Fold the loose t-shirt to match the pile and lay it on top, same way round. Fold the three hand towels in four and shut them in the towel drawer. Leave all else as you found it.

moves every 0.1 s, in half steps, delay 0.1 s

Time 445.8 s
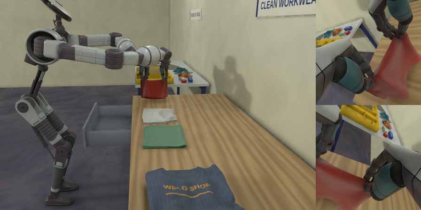C517 R514601786500600503520497598002t523550651i530574654m506571653e433547681 L474601793503600503432504427001t522452653i530430655m506432655e409528874

R471498470500526500500 L480500511498524502500e475490534
R470498472502526500500e483480436 L480500511498524500500
R469500472502526500500m500494498 L479500513500524500500
R469498472502526500500 L480500511500524500500
R467500472500526500500 L482502511500524500500
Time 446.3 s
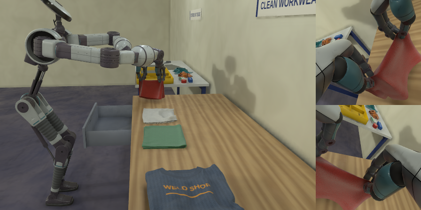C517 R507601779501600503541496591002t522550651i530573654m506571653e429543665 L469601796503600502418504442001t522452653i530430655m506432655e403526883

R466498474500526500500t503519493 L482502511500524502500
R466498474500526500500i499484494 L484500511500524502500
R464500473500526500500t503519493e483480458 L484500509498524500500
R464500473500526500500 L484500509498524500500
R464498473500526500500 L486500510500524500500
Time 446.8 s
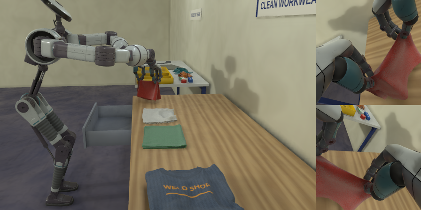C517 R498601773502600503561496579002t521550651i530573654m506571654e424539653 L465601798504600501408504461000t523452653i530430655m506432655e396526891

R464500473500526500500m500493497 L486500510500524500500e470494529
R464498475500526500500 L488500508500524500500e470492529
R462498475498526500500 L488500508500524502500
R462498477498526502500t504520492 L488502508500524502500
R462500477500528502500e488496477 L490502508500524500500
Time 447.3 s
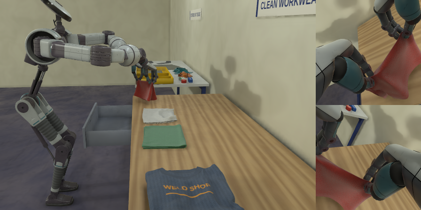C517 R488601767503600503577496563001t520550651i529572654m505571654e420538644 L462601799503600501402504481000t523452653i530430655m506433655e389525898

R460500476500528500500 L491502506500524500500
R460500476498526500500 L491500504500524500500
R460498476498526500500 L491498504500524500500e474494520
R459498480498526500500 L493500505500524502500e474492522
R459500480498528500500 L493502505500524502500
